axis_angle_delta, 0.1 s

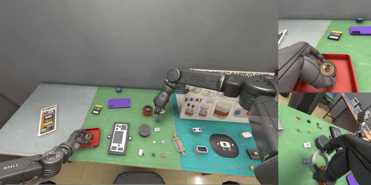R 455 -119 894, 0 -1 -100, -73 68 0, 46, tips 11 8 104, 20 66 105, 5 67 105, -8 36 47, -18 35 43. L 332 274 823, 30 -48 -82, -85 -53 0, 25, tips 12 -12 104, 12 -61 105, 5 -38 53, -8 -36 47, -18 -34 43. Base. Camera 129 1 1439, 64 0 -77, 0 -100 0

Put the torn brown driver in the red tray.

right position: 0.0 0.0 0.0; gripper: 3.1; thumb: 0.2 1.6 -0.2; index: -0.1 -0.8 -0.1; middle: 0.0 -0.8 -0.2; ring: 0.0 0.0 0.0; little: 0.0 0.0 0.0
left position: 0.0 0.0 -0.1; gripper: 3.0; thumb: 0.0 0.4 0.0; index: 0.0 -0.4 0.0; middle: 0.0 0.0 0.0; ring: 0.0 0.0 0.0; little: 0.1 0.1 0.1
base: 0.0 0.0 0.0
